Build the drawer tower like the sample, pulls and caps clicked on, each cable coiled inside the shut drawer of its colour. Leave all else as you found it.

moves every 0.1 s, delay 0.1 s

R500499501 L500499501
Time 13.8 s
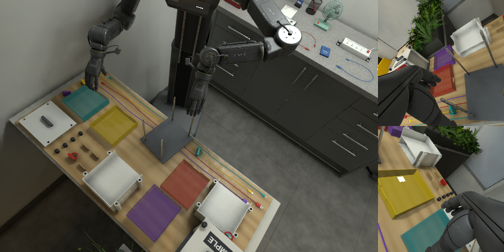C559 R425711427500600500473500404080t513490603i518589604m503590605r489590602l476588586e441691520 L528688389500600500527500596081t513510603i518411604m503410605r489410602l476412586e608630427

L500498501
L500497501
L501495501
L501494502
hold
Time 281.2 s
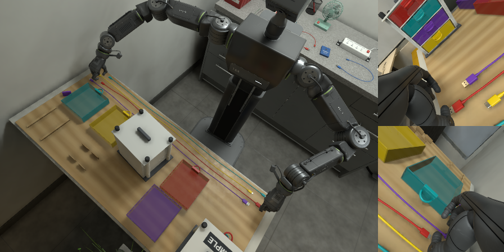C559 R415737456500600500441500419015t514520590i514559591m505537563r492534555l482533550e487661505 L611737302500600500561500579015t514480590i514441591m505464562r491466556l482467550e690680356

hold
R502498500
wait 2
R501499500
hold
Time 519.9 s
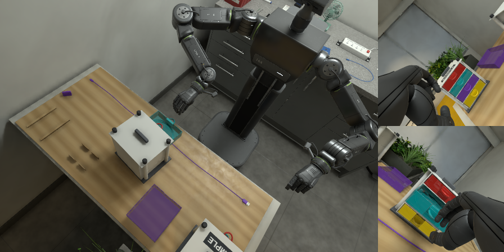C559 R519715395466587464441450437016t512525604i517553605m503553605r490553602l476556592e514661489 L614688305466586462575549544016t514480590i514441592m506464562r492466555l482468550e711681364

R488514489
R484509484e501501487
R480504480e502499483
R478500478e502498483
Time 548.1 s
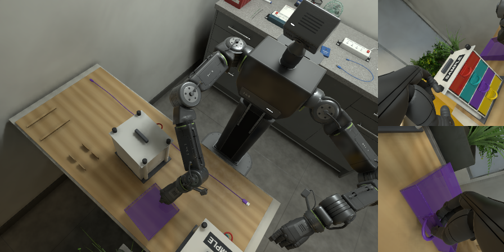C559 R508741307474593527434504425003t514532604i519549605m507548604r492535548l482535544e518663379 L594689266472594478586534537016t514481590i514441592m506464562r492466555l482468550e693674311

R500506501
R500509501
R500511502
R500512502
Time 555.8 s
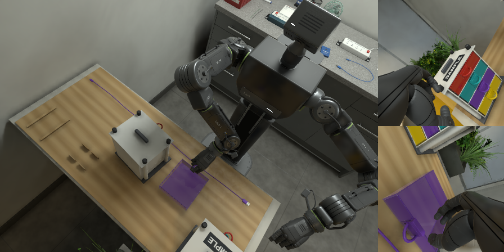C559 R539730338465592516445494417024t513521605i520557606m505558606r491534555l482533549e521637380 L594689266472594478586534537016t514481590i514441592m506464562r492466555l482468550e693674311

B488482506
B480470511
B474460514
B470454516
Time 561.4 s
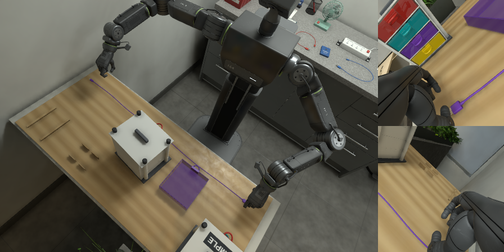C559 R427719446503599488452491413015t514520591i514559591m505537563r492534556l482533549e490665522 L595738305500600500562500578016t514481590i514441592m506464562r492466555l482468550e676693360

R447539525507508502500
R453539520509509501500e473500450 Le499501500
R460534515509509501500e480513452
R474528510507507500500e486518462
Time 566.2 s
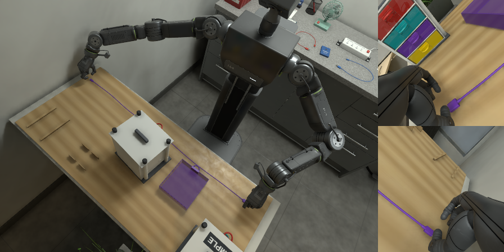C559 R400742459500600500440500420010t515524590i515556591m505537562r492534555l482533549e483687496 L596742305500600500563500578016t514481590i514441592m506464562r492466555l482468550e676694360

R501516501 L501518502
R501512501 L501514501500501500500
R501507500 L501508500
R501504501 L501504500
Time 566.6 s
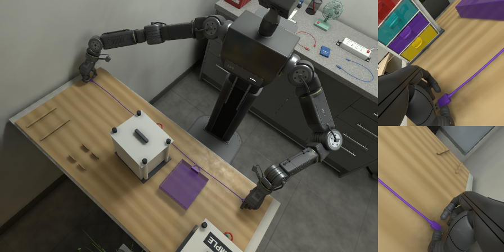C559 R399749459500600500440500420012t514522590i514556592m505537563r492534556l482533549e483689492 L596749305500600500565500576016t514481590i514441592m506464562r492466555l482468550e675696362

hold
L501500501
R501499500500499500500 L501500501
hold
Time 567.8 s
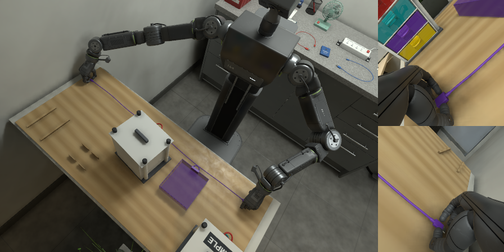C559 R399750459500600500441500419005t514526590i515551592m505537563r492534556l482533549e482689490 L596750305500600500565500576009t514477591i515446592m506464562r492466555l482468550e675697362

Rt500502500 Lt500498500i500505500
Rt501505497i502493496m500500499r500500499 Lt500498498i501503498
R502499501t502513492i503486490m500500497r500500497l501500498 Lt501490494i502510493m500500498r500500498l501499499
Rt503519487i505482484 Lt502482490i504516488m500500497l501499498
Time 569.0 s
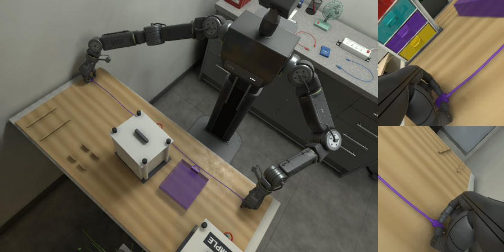C559 R399750460500600500441500419001t515528590i516547593m506537556r492533551l482534545e482689491 L596750305500600500565500576005t515474591i515451592m506464555r492466550l482467545e675697362

R502498501i505479483m500501498r500501498l500501498 L502498501
R502496501 L502497502m500499499r500499498l500499499
R503494501 L502495502
R503494501 L502495502
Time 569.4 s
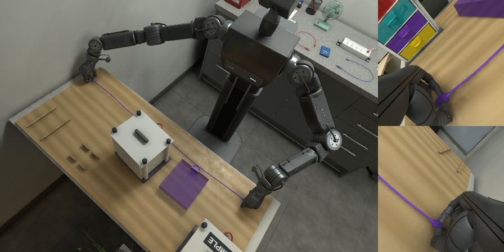C559 R400749460500600500441500419002t515528591i515547593m506538553r492534548l482535543e482690491 L596749306500600500565500576005t515474591i515451592m506463553r492466548l482465543e675697362

R503495501r500501499 L501495502
R502496501
L501498501m500499500r500499499
hold
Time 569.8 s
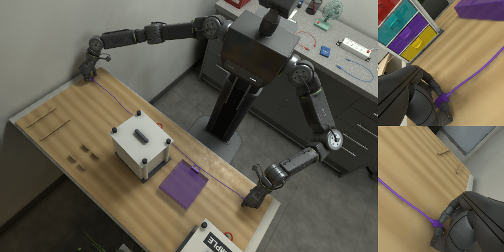C559 R400748460500600500441500419002t515528591i515547593m506538553r492535547l482535543e483689493 L596748306500600500565500576005t515474591i515451592m506463553r492465547l482465543e676696362

hold
R506498502 L506499502
R511499504 L510499504
R518499507 L518499507
R524499509 L523499509
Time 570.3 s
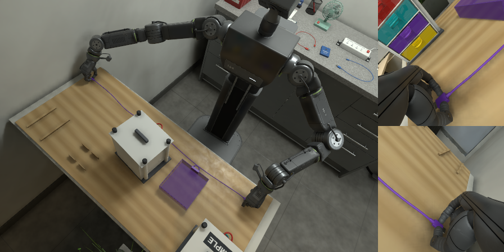C559 R402748461500600500441500419002t515528591i515547593m506538553r492535547l482535542e485690499 L598748307500600500565500576006t515474591i515451592m506462553r492464547l482465543e679694363

R528498510 L528500510
R530499510500500500500 L529500510
R529499510 L528500510
R526499509 L525500509
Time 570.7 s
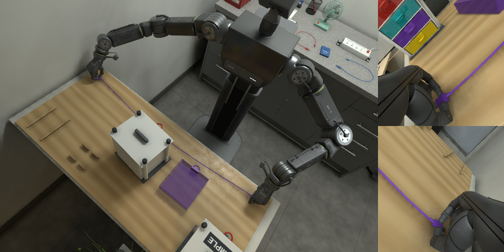C559 R411748464500600500441500420002t515528591i515547593m506538553r492535547l482535542e491688513 L607748310500600500565500576006t515474591i515451592m506462553r492464547l482465543e687688366

R522500508e512492522 L520500507
R516500506 L515500506
R510500504 L510500504
L505499502
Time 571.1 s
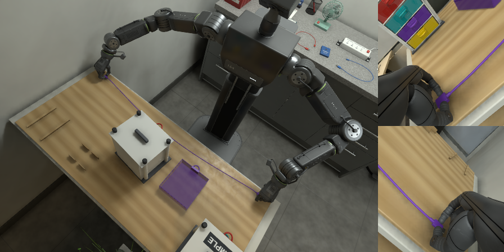C559 R417748466500600500441500420002t515528591i515547593m506538553r492535547l482535542e494686518 L613748313500600500565500576006t515474591i515451592m506462553r492464547l482465543e691684367

R502499501
hold
hold
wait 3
R500500501
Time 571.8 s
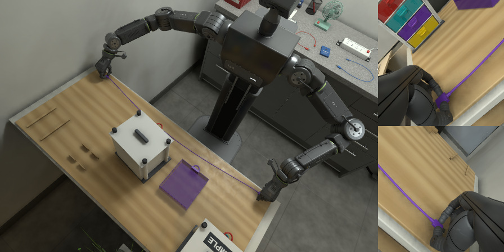C559 R418748467500600500441500420002t515528591i515547593m506538553r492535547l482535542e494686519 L614748313500600500565500576006t515474591i515451592m506462553r492464547l482465543e692683367

hold
hold
R501499501
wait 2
R506482491496499497500 L500485498499503501500
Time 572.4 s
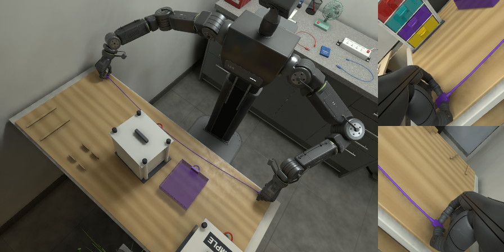C559 R418748467500600500441500420002t515528591i515547593m506538553r492535547l482535542e494686519 L614748313500600500565500576006t515474591i515451592m506462553r492464547l482465543e692683367

R511465481492498494500 L500469495497507502500
R515453474490497493500 L500457493496509503500
R517451473489496493500 L500455494496510504500
R518451473489497494500 L501454494496509505500
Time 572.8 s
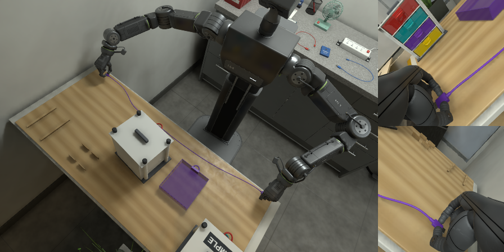C559 R422736460506599491442497418002t515528591i515547593m506538553r492535547l482535542e494684520 L614737311498600497570504571006t515474591i515451592m506462553r492464547l482465543e693677367

R519451474489498495500 L502455494496509506500
R520452475489499497500e504497506 L503454493496508506500
R521452477489499499500 L504454493495507506500
R523452478490500500500 L505454494495506507500
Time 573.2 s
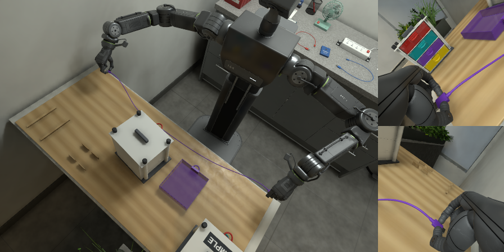C559 R429719450512597479444489418002t515528591i515547593m506538553r492535547l482535542e495683522 L614722308491599492577512563006t515474591i515451592m506462553r492464547l482465543e696667367

R524452479490501502500 L506453495495506507500
R526452480491501504500 L508453495495505508500
R527452481491502506500t501521486r499501500 L509453495494504508500
R528453482491503508500 L511453493494503510500
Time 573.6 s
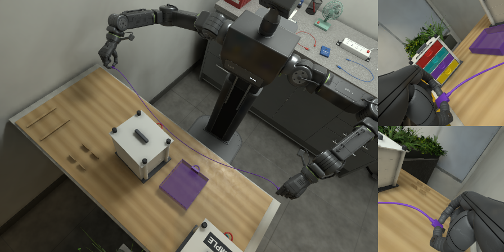C559 R437702442508594468444478420002t515528591i515547593m506538553r492535547l482535542e498684524 L616705306482597487580523556006t515474591i515451592m506462553r492464547l482465543e699654370

R528453483490503510500e509506506 L513453492493503511500
R528453483489503512500 L515453491493503511500
R529453482489503513500 L516452490493503512500
R529454482488503513500 L516453490493502512500
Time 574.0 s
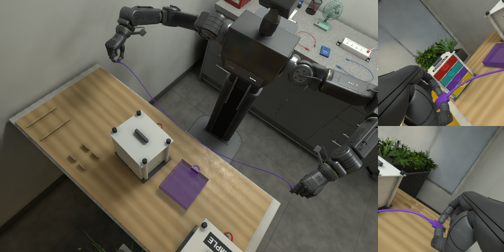C559 R447683435493589456445459427002t514528591i515547593m506538553r491536547l482535542e501687526 L620686302468592479578539550006t515474591i515451592m506462553r492464547l482465543e702644376

R529454482487503513500 L516453490493502513500
R528454483487503513500 L515454491493501512500
R527454483486502512500 L514453491493501512500
R525452482484501511500 L512453491493501512500
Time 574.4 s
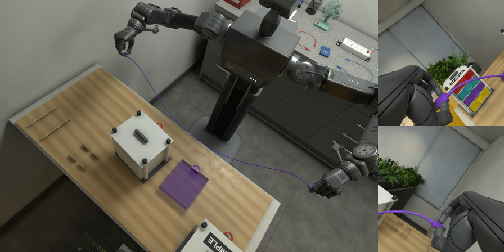C559 R456669429479581445450443435002t514528591i515547593m506538553r491536547l482535542e501688525 L625671299456585472572552545006t515474591i515451592m506462553r492464547l482465543e705645380

R523451481481499511500e491498492 L510452490493500513500
R521448479479497511500 L508451488494500514500
R519447477477495511500 L506450485494499515500
R516447475476493510500 L503450483495499515500
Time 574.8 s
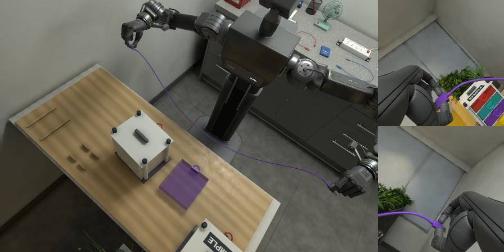C559 R464650421470563428459424450002t514528591i515547593m506538553r491536547l482535542e498688522 L628654295443575466563566540006t515474591i515451592m506462553r492464547l482465543e705648380

R514448473475492509500 L501451481495499515500
R513451471477492508500 L498455480496499514500
R514455470479492506500 L497458480497499512500
R515463468484494504500 L494464481498498509500
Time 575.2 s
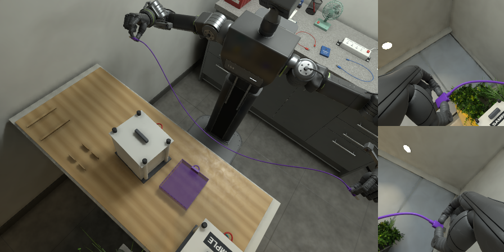C559 R469632410472537411471409471002t514528591i515547593m506538553r491536547l482535542e491685516 L628637287431562462550578537006t515474591i515451592m506462553r492464547l482465543e702652374

R517470466488495503500 L491469483499498507500
R519478461494497503500 L484475487499498504500
R521483458498499504500e476480459 L476479492498498502500
R524487452501500505500 L463482498498497500500
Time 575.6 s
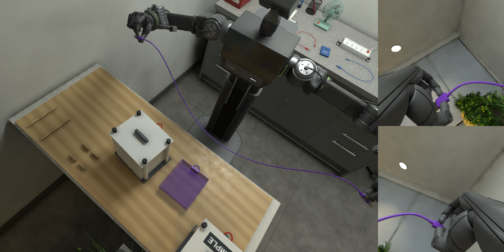C559 R476621397476524406476405481002t514528591i515547593m506538553r491536547l482535542e483677505 L624626281428556460544582537006t515474591i515451592m506462553r492464547l482465543e695656365

R528489446502500508500 L452483504498496499500
R531490439504500510500 L440484510498496498500
R532491436504500512500 L434486514497496498500t501479487i505520484
R531492437505500512500 L430487517497496498500
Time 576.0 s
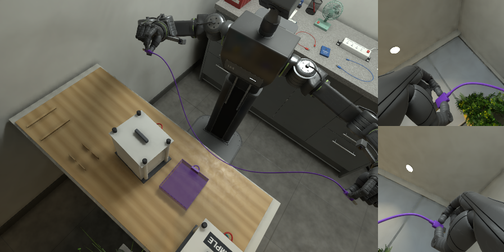C559 R486617375473524407487403479001t513528591i515547593m506538553r491536547l482535542e476676474 L603621282431557455544582537006t515474591i515451592m506462553r492464547l482465543e684657355

R529494439505499511500 L430489518497496498500
R523495444504499510500e509492443 L433491518497497498500
R516498450504500508500 L437494517497498497500
R509502456505500505500 L440498516498499494500
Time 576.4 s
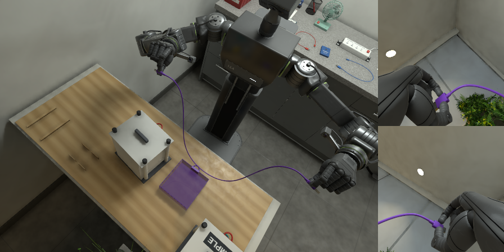C559 R494615356471525408498403475001t513528591i515547593m506538553r491536547l482535542e478674456 L582618286434557451545582536006t514474591i515451592m506462553r492464547l482465543e674656349

R504508460506500503500 L442502515500500490500
R500514463508500501500 L442507514503501485500
R497519465509500500500 L442511514505501480500e446477490
R496522468511500499500 L445514513506501478500
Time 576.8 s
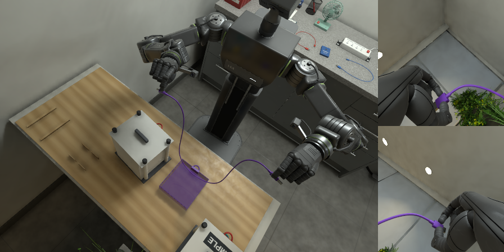C559 R496619340470532410501406466001t513528591i515547593m506538553r491536547l482535542e482671443 L558620291445569453558572538006t514474591i515451592m506462553r492464547l482465543e653651341

R495523470511500499500 L451516512506501477500
R494522472509499499500 L462518511505501481500
R495518474506499500500 L474517508504502486500
R497512483504499500500t504520487i506479481 L487512505502501492500
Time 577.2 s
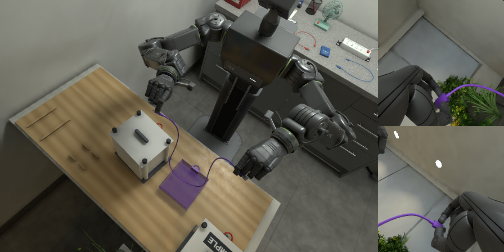C559 R494626331470541414501410457001t513528591i515547593m506538553r491536547l482535542e484670438 L544626294461582459573555541006t514474591i515451592m506462553r492464547l482465543e640645341

hold
R501501499 L500501502
hold
hold
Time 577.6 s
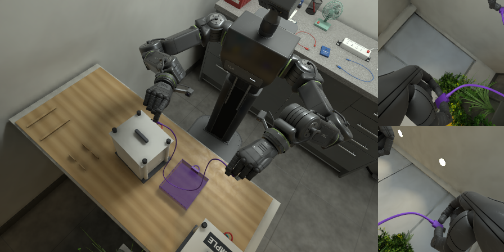C559 R494628327471544415501411454002t514528591i515547593m506538553r491536547l482535542e485669436 L542629295465585460576551541006t514474591i515451592m506462553r492464547l482465543e636644341

hold
hold
hold
R500499502
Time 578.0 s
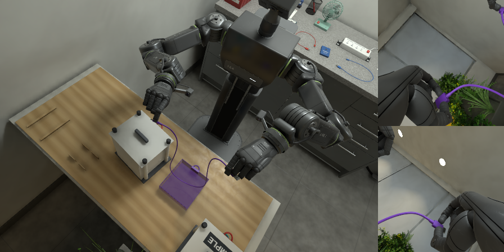C559 R493628327471544415501411454002t514528591i515547593m506538553r491536547l482535542e485669436 L542629295465585460576551541006t514474591i515451592m506462553r492464547l482465543e636644341

L500499502
hold
hold
hold
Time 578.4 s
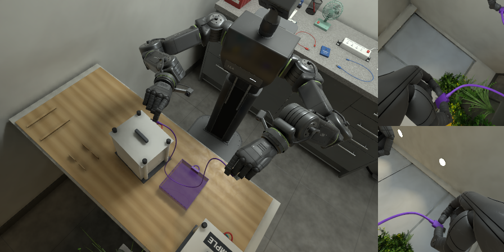C559 R493628327471544415501411454002t514528591i515547593m506538553r491536547l482535542e485669436 L542629295465585460576551541006t514474591i515451592m506462553r492464547l482465543e635644341

hold
hold
hold
hold
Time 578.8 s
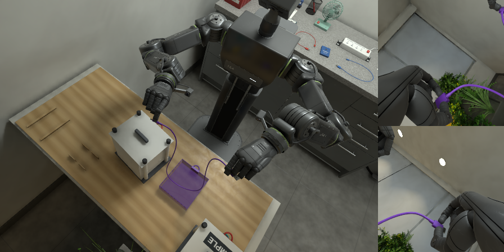C559 R493628327471544415501411454002t514528591i515547593m506538553r491536547l482535542e485669436 L542629295465585460576551541006t514474591i515451592m506462553r492464547l482465543e635644341

hold
hold
hold
hold
